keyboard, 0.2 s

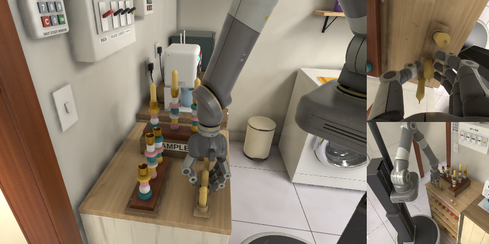R 76 504 542, 0 100 0, 99 0 11, 30, tips 0 -28 176, 30 26 178, 0 26 178, -30 26 178. Base. Camera 564, 1 48 87, 100 -2 0

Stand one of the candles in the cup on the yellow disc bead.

> x5 thumb 0 6 0 index 0 -6 0 middle 0 -5 0 ring 0 -8 0
